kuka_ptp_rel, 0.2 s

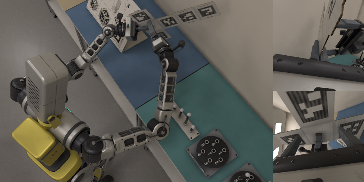R joints 74 33 -41 77 -82 45 33, 642 -99 1193, 59 80 -8, 36 -35 -86, 110. L joints 59 -8 -14 71 -111 40 -48, 650 -68 1187, 56 -79 23, -80 -59 -9, 1. Torso joints 355. Camera -45 -550 2265, 32 27 -91, 62 -79 -2

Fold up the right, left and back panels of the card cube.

R: PTP_REL {A1 0.25, A2 -1.54, A3 -0.24, A4 -1.71, A5 -0.34, A6 -0.87, A7 -1.25}
L: PTP_REL {A1 0.01, A2 0.37, A3 -0.15, A4 0.14, A5 0.91, A6 0.64, A7 -1.29}
L: GRIP(0.0)
